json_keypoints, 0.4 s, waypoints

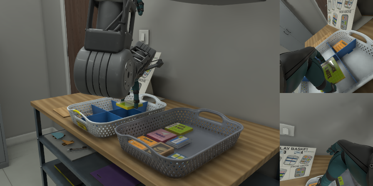R 543 -148 463, 9 2 -100, -54 -84 -7, 96, tips 15 -12 123, 21 106 124, 4 106 125, -13 107 122. L 319 30 99, -1 1 -100, -100 6 1, 50, tips 17 -3 125, 14 -91 125, 6 -45 62, -10 -43 56. Base. Camera -386 589 367, 73 -64 -25, -66 -75 0
{"right": {"points": [531.6, -149.8, 582.4, 574.2, -99.2, 466.8, 511.2, -196.2, 459.2], "thumb": [14.9, -12.0, 123.1], "index": [21.1, 105.6, 124.2], "middle": [3.9, 106.3, 125.3], "ring": [-12.5, 106.7, 121.6]}, "left": {"points": [319.8, 28.8, 218.5, 283.8, 31.7, 98.8, 353.7, 27.6, 98.2], "thumb": [16.8, -3.1, 124.5], "index": [14.3, -91.2, 125.4], "middle": [6.2, -45.1, 62.4], "ring": [-9.9, -42.7, 55.9]}, "base": [0.0, 0.0, 0.000]}

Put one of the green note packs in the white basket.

{"right": {"points": [531.6, -149.9, 582.3, 574.1, -99.1, 466.7, 511.0, -196.2, 459.1]}, "left": {"points": [331.1, 29.9, 201.1, 303.5, 30.1, 81.2, 358.2, 29.8, 81.0], "thumb": [15.8, -18.1, 124.5], "index": [15.4, -77.2, 126.4], "middle": [6.3, -45.1, 62.3], "ring": [-9.9, -42.8, 55.8]}, "base": [0.2, 0.0, 0.000]}
